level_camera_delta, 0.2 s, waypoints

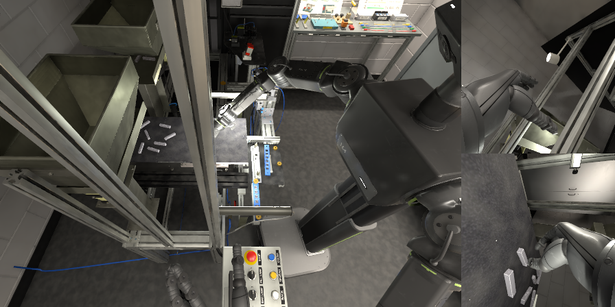R -121 850 632, -70 70 12, -17 0 -99, 11, tips 12 23 105, 13 56 106, 5 36 62, -9 34 56, -18 32 50. L -22 336 39, -31 -13 94, 84 43 34, 81, tips 13 10 103, 18 -89 104, 3 -89 105, -11 -90 102, -24 -88 86. Base. Camera 1793, 2 83 56, 100 -2 0

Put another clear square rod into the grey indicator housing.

R497507499500498499501t500500500i500499500m500500500r500501499l500500500 L500500500500500500500 B500501500
